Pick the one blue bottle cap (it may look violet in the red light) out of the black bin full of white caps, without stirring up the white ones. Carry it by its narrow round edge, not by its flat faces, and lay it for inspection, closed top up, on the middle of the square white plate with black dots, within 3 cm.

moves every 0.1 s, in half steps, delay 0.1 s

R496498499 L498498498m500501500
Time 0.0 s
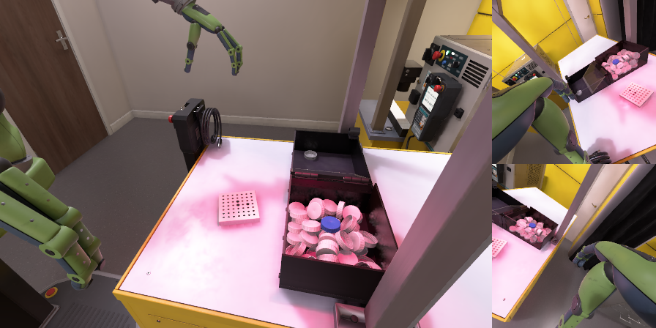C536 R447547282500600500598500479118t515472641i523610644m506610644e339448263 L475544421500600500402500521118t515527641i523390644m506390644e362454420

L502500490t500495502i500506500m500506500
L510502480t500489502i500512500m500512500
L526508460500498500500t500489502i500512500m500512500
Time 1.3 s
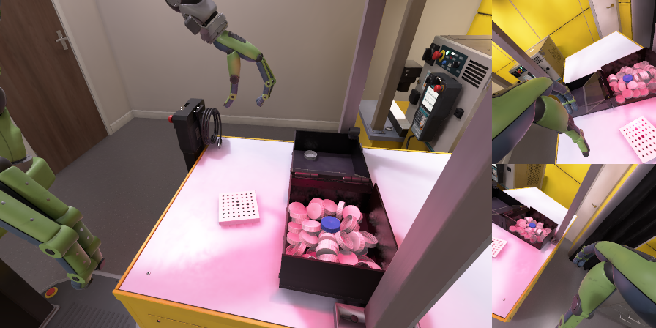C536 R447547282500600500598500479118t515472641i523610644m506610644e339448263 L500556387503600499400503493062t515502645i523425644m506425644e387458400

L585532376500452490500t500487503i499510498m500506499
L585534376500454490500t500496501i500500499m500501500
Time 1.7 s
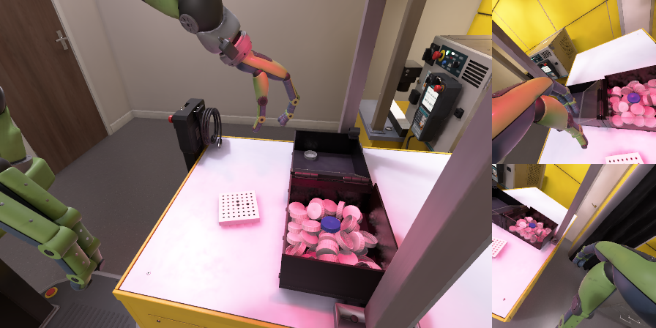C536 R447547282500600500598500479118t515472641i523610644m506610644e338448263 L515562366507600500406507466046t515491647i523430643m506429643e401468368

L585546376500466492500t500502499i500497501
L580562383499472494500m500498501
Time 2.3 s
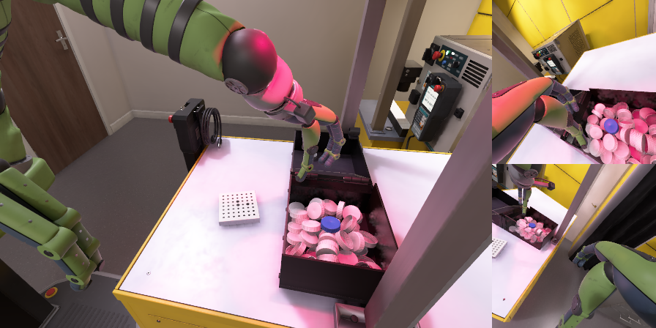C536 R447547281500600500598500479118t515472641i523610644m506610644e338448263 L532574342511599502416511447051t515493646i523426644m506426644e415489348

L523576466
L512552480
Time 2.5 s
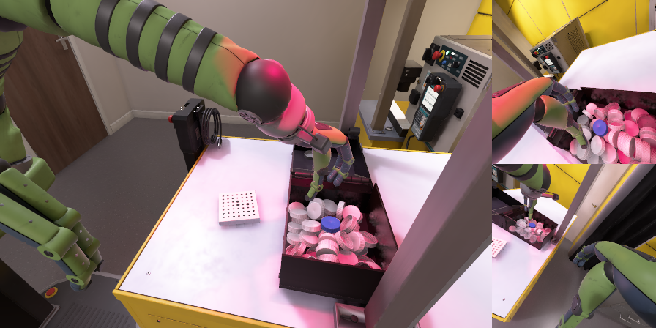C536 R447547281500600500598500479118t515472641i523610644m506610644e338448263 L536582338511599502417511446051t515493646i523426644m506426644e418498345

hold
hold
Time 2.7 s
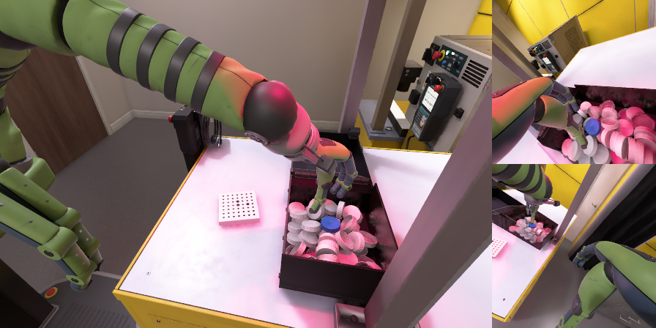C536 R447547282500600500598500479118t515472641i523610644m506610644e338448263 L537587335512599502417511446051t515493646i523426644m506426644e420502344

L500502500
hold
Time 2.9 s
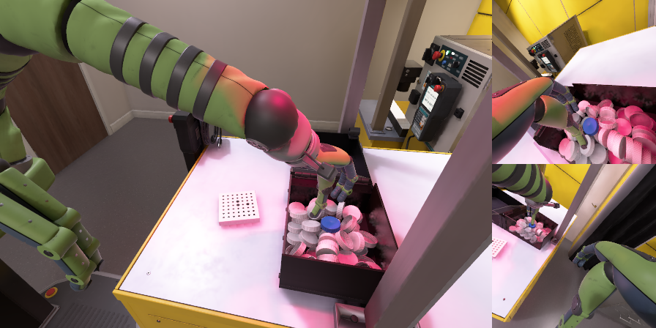C536 R447547282500600500598500479118t515472641i523610644m506610644e338448263 L538589335512599502417511446051t515493646i523426644m506426644e420503343

hold
hold
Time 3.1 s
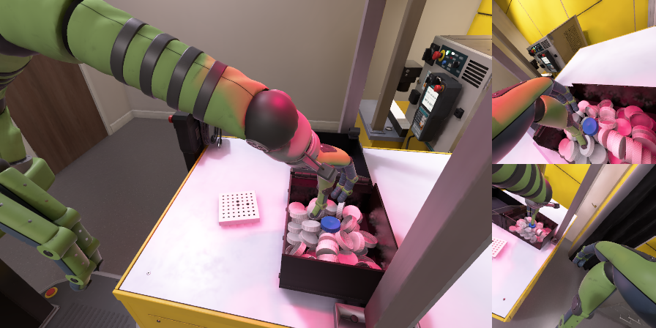C536 R447547282500600500598500479118t515472641i523610644m506610644e338448263 L538589335512599502417511446051t515493646i523426644m506426644e421504343

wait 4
L496496501
hold
hold
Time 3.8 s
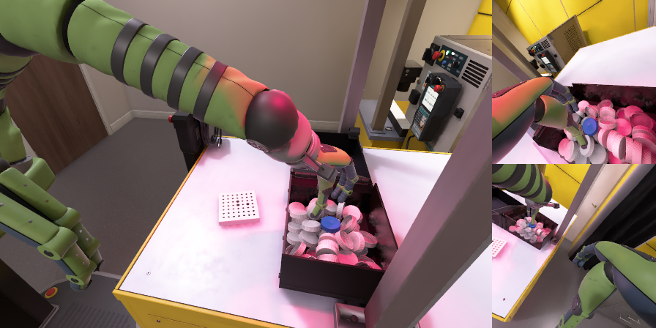C536 R447547282500600500598500479118t515472641i523610644m506610644e338448263 L538589335512599502417511446051t515493646i523426644m506426644e420503343

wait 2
L502506498
L507518495502500500500
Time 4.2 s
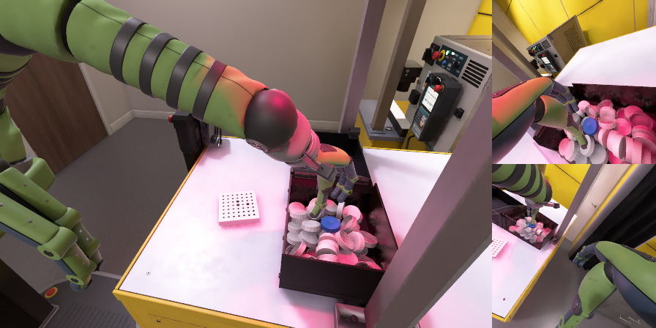C536 R447547282500600500598500479118t515472641i523610644m506610644e338448263 L538589335512599502417511446051t515493646i523426644m506426644e420503343

L512534492
L516548491
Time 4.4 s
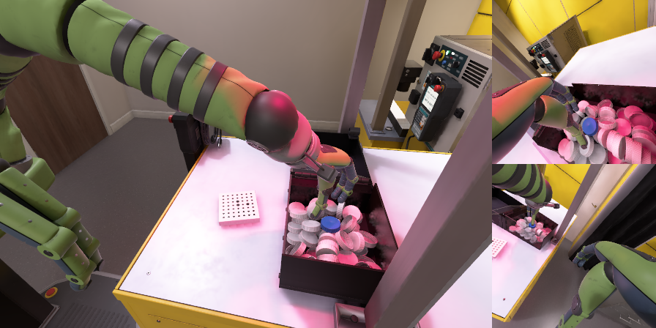C536 R447547282500600500598500479118t515472641i523610644m506610644e338448263 L538589335512599502417511446051t515493646i523426644m506426644e421504343

L512550492502500500500
L507546493
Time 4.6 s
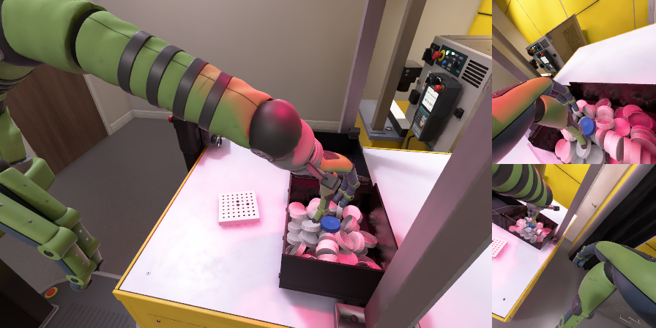C536 R447547282500600500598500479118t515472641i523610644m506610644e338448263 L540594334512599503417511446051t515493646i523426644m506426644e423510342

L503536496
L500526498
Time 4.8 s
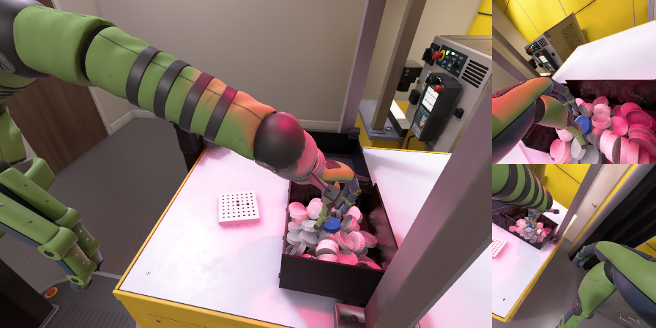C536 R447547282500600500598500479118t515472641i523610644m506610644e338448263 L540597333511599503417511446051t515493646i523426644m506426644e424512342

L500522498
L498518498
